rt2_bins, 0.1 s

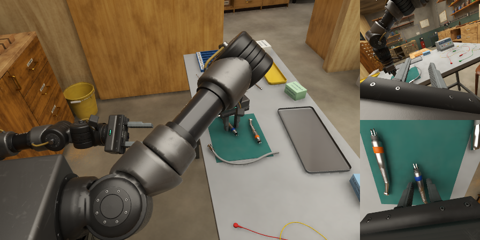R 536 -575 866, 0 0 -100, -27 96 0, 32. L 371 -285 1024, -24 -97 7, -83 17 -53, 44. Camera -182 -376 1542, 76 -1 -65, -8 -99 -8

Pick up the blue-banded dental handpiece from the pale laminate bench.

0 128 128 128 128 128 128 255 128 128 128 128 128 128 153
